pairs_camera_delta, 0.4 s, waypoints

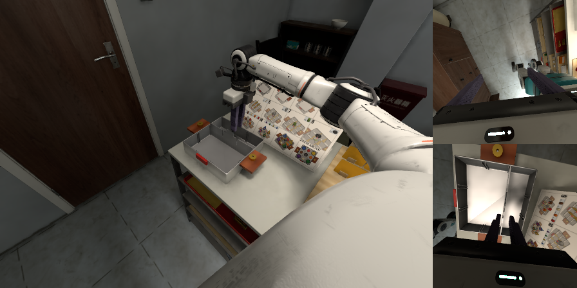R 81 -73 699, 0 71 71, 69 -51 51, 24. L -396 107 3, 0 71 70, 82 -40 40, 128. Base. Head -34 45. Camera 575, 0 -71 -70

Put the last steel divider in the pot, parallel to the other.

R: position x=+142 y=+13 z=-78 rotation rx=-0.3 ry=+0.5 rz=+0.7 | L: position x=+0 y=+0 z=+0 | base forward=+0 left=+0 turn_left=+0.0 | head pan=+0.1 tilt=+0.0
